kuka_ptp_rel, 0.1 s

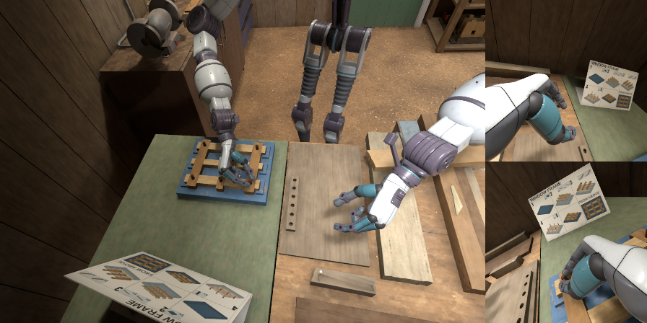R joints 56 34 -80 78 32 -9 98, 743 5 73, 5 82 -57, 99 -12 -10, 2, tips 22 41 153, 25 71 155, 9 56 79. L joints 56 61 -66 88 62 -17 71, 783 348 222, 28 -68 -67, -92 -39 2, 28, tips 22 -24 153, 22 -92 155, 9 -55 93. Torso joints 552. Camera 1134 376 892, -44 -42 -79, -55 82 -13

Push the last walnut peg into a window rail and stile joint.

R: GRIP(3.1)
L: GRIP(28.5)
